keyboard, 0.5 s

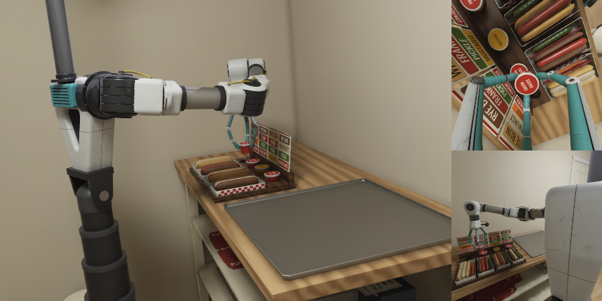R 38 393 1743, 1 100 -1, -71 1 70, 45, tips 0 -28 199, 25 14 199, -26 15 199. Base. Camera 504, -2 23 97, 100 10 0

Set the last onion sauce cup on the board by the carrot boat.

> a4 f34 w61 x15
